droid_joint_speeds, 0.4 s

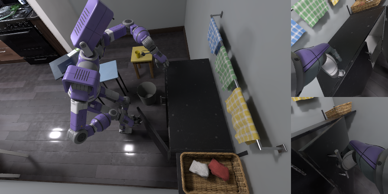R joints 0 50 -44 117 -58 -58 168, 314 -214 695, 63 44 -64, 57 -82 0, 0, tips 14 39 123, 21 46 124, 5 50 124, -13 52 121. L joints 100 54 -77 116 59 -61 36, 517 130 922, 0 0 -100, -88 48 0, 32, tips 15 -23 124, 21 -70 125, 4 -70 125, -13 -71 122. Torso joints 406. Base. Camera 541 -646 1750, -15 52 -84, 99 4 -15

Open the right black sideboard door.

[-0.80, -0.17, 0.88, -0.03, -0.43, 0.65, 0.16, 1.00, 0.000, 0.000, 0.000, 0.001, -0.002, 0.000, 0.000, 0.000, 0.000, 0.000, 0.000, 0.000, 0.00, 0.00, 0.00, 0.00, 0.00, 0.00, 0.00, 0.67, 0.000, 0.000, 0.000, 0.000, 0.000, 0.000, 0.000, 0.000, 0.000, 0.000, 0.000, 0.000, 0.001, 0.000, 0.000, 0.000]
